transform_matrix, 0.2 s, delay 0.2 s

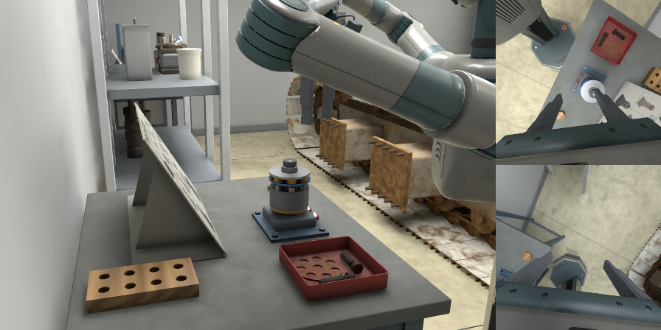R 441 -459 332, 0 0 -100, -64 -77 0, 128. L 403 78 263, 0 1 -100, 40 92 1, 80. Base. Camera 291 1117 470, 24 -92 -30, -97 -25 -1
right matrix: 0.766 -0.643 0.004 0.441 -0.643 -0.766 0.002 -0.459 0.001 -0.004 -1.000 0.332; gripper: 0.128
left matrix: -0.917 0.398 0.005 0.403 0.398 0.917 0.007 0.078 -0.002 0.008 -1.000 0.263; gripper: 0.080
base: 0.000 0.000 0.000

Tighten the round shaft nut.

right matrix: 0.766 -0.643 0.003 0.441 -0.643 -0.766 0.002 -0.459 0.001 -0.004 -1.000 0.333
left matrix: -0.918 0.396 -0.002 0.398 0.396 0.918 0.006 0.075 0.004 0.005 -1.000 0.266; gripper: 0.081
